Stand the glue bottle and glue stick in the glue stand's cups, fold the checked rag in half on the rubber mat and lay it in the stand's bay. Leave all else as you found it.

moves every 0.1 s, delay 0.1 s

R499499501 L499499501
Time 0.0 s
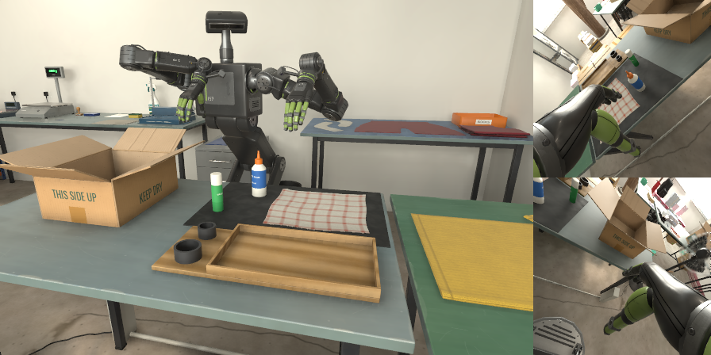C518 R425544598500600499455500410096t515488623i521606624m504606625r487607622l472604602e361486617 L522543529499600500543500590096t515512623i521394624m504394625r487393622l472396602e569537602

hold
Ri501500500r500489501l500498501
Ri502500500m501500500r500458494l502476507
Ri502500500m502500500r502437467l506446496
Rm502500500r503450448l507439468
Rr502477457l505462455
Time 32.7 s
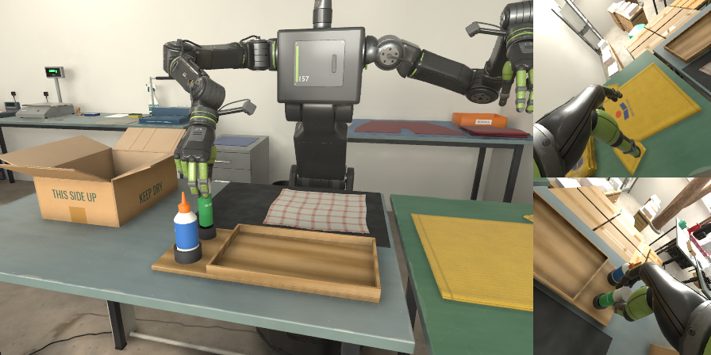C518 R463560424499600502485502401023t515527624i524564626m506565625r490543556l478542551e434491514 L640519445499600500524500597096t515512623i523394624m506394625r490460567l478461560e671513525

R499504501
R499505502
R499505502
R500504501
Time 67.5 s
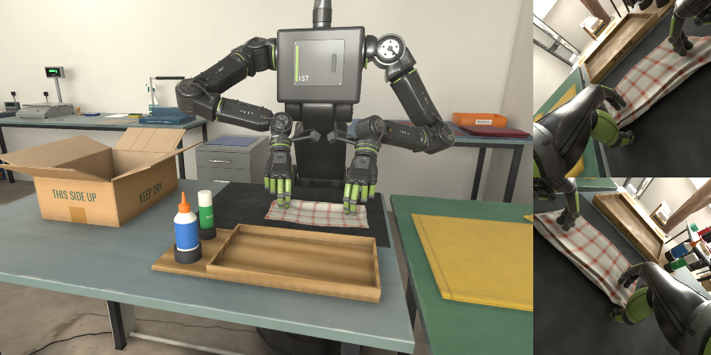C518 R510587474500600500490500401050t515514624i524580625m506579625r490540566l479539559e441518517 L556589461500600500541500591051t515486624i523420626m506421625r490460566l479461560e635552517

R500502501 L500502501
L500502501
R500501501500500500500
hold
hold
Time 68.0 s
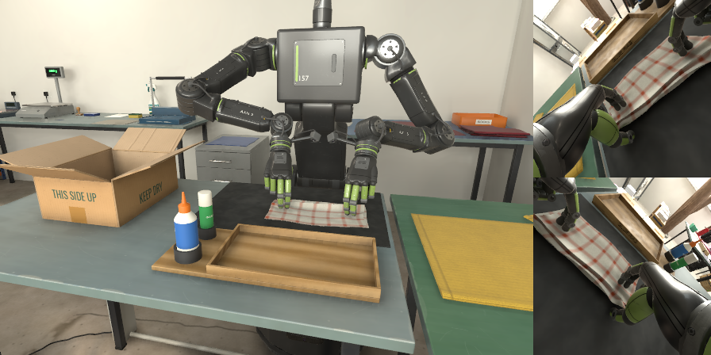C518 R510587474499600499490499401050t515514624i524579625m506579625r490540566l479539559e441519517 L556589461500600499541501591050t515486624i523421625m506421625r490460566l479461560e635552517

Rt500506500i500495500m500495500 Lt500495500i500505500m500504500
R500501500 L499502499
R499501499i500495500 L499502498t500495500m500505500
R499501499t500504500i500495500m500495500 L499501499t500496500i500505500m500504500
R500501499t500504500i500495500 L499501500t500496500i500505500m500504500
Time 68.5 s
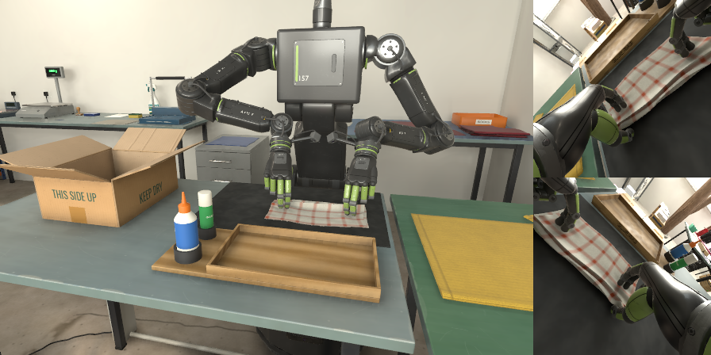C518 R510587473499600499490499401041t515520624i524575625m506576625r490540566l479539559e441518517 L556589460500600499541501591042t515482624i523424625m506425625r490460566l479461560e634553517

R500501499t500504500i500495500m500496500 L499501499i500505500m500504500
R500501499t500504500i500495500m500496500 L499502499t500496500i500505500m500504500
R499501499t500505500i500495500m500496500 L499502499i500505500m500504500
R499501499i500495500m500496500 L499501499t499496500i500505500m500504500
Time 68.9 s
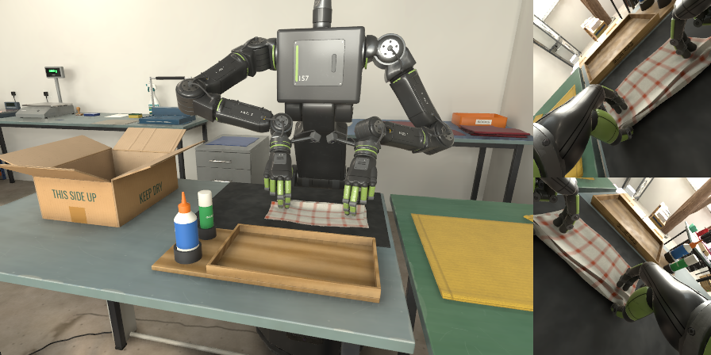C518 R510587472500600499490499401033t515523625i524570625m506571625r490540566l479539559e441518516 L555589459500600499541501591033t515478624i523429625m506430625r490460566l479461560e633553516

R500501498t500505500i500495500m500496500 L499501499t499496500i500505500m500504500
R500502498t500505500i500495500m500496500 L499502499t500496500i500505500m500504501
R500501499t499505500i500495500m500496501 L499502499t500496500i500505500m500504501
R500501499t499505500i500495500m500496501 L499502499t500495500i500505500m500504500
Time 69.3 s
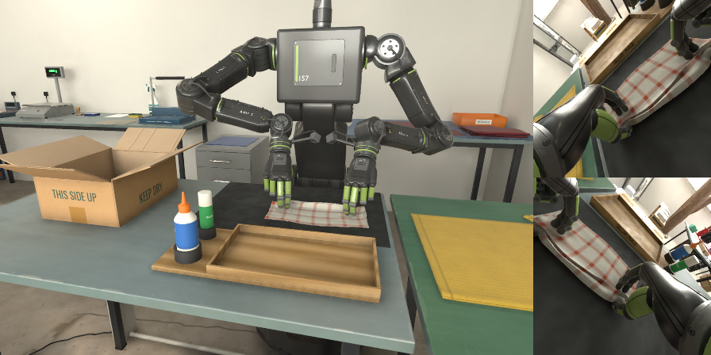C518 R509587470500600499490499401021t516529625i524565625m506565625r490540566l479539559e441518516 L555589457500600499541501591024t515474624i523434625m506435625r490460566l479461560e633553515

R500501499t500505500i500495500m500495500 L499502499t500495500i500506500m500505500
R500501499t500506500i500494500m500495500 L499501499t500495500i500506500m500505500
R499502499t500506500i500494500m500495500 L499502499t500494500i500506500m500505500
R500502499t500507499i500493500m500495500 Lt500494500i500507500m500505500
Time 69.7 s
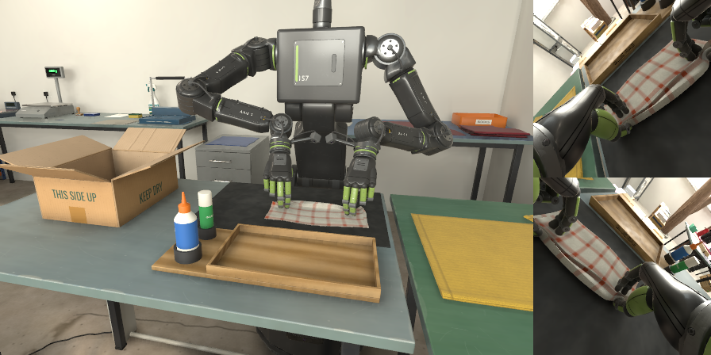C518 R509587469500600499490499401013t515533625i524560626m506561625r490540566l479539559e441518516 L554589456500600500541500591015t515470625i523440626m506440625r490460566l479461560e632553514

R500501500t500502499i500493500m500494500 L500502501t499493500i500507500m500505500
Ri499492499m500494499 Lt499498499i500508499m500505500
Ri499492498m500494499 L500502501i500509498m500506500
Ri499493498m500493499 Li500508498m500506500
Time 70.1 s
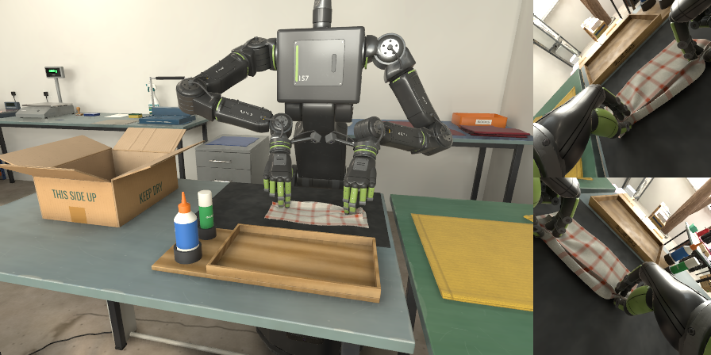C518 R509587468500600499490499401005t515534625i524553626m507555626r490540566l479539559e441518516 L554589456500600500541500591007t515468626i524446627m506447626r490460566l479461560e631553514

Li499506498m500506499
Rt501504499i499497499m499498499 Lt500489497i498505498m500502498r500500499
Rt501512497i498495498m499496498 Lt501482495i497507497m499504496r500500497l500500498
Rt502518494i497492497m499493496r500500497l500500498 Lt502477493i496510496m499506495l501500497
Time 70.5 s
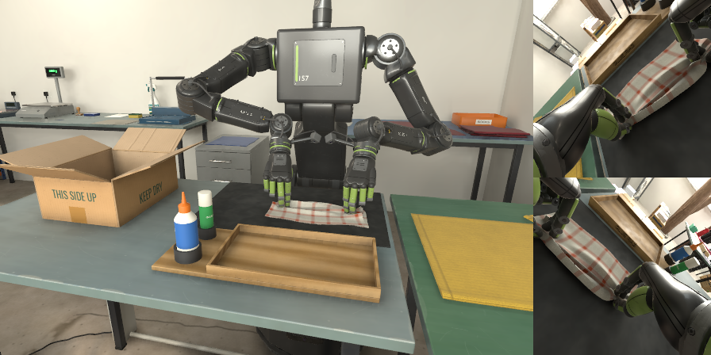C518 R509587468500600499490499401004t515532625i524550626m507552626r490540566l479539559e442518515 L554589456500600500541500591004t515470625i525450626m507451625r490460566l479461560e631553514

Rt502522492i497490496m499491495l501500497 Lm499507496r500500497
Rt502521493r500500497 Lr500500497l501499497
Rr500500497l501501497 Lr500500497
Lr500500497l500500498
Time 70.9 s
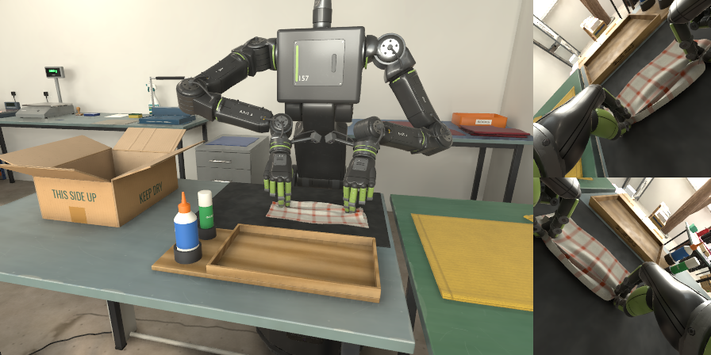C518 R509587468500600499490499401002t515534625i525550626m506552625r490540563l479539557e442518515 L554589456500600500541500591001t515467625i523451625m506451624r490460562l479461556e631553514

Ri496490496r500500497l500500498 Lr500500497l500500498
Rr500500497l500500498 L501501500l500500498
Rl500500498 Lt502480494i498508497r500499497l500499498
Ri497490496r499501498l500501498 Ll500499498
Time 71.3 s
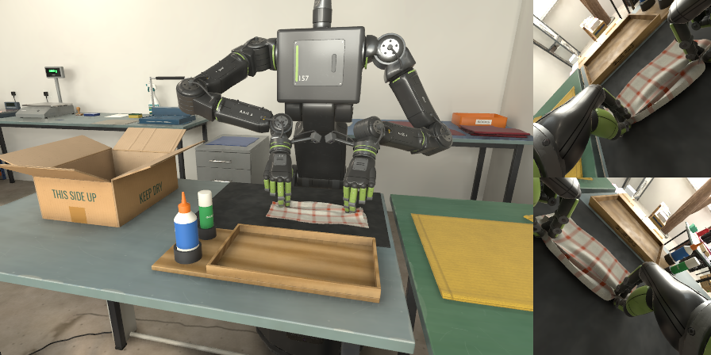C518 R509587468500600499490499401002t514534625i524550626m506552625r491540559l479539554e442518515 L554589456500600500541500591001t515467625i523451625m506451624r490460559l479460553e631553514

Rt502519494
Rr500501499l500501499 Lm499506497r499499499l500499499
Rr500501499l500501499
Ri497491496m499492496 L501501500r500498499l500499499
R499500501t502518494r500501499l500501499 L501500500t502482494m500506497
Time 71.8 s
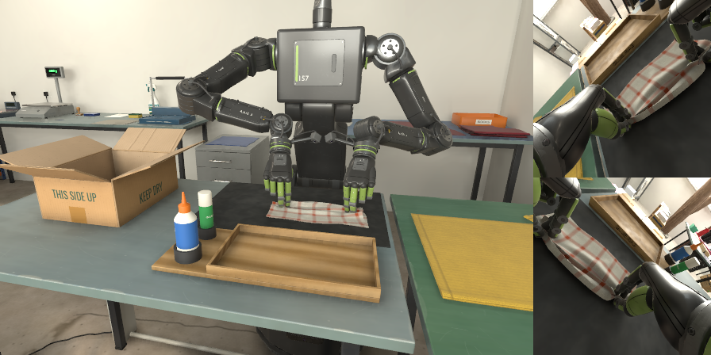C518 R509587468500600500490499401002t514535625i525550626m506552626r490541557l479541552e442518515 L554588456500600500541500591000t515467625i524452625m505451624r490459557l478459551e631553514

R499499501t502517494r500501499 L501499499
R499498502i497491497m500492496
R499497502 L501498500r499499500
R499496501t502516495 L501496501t502483495
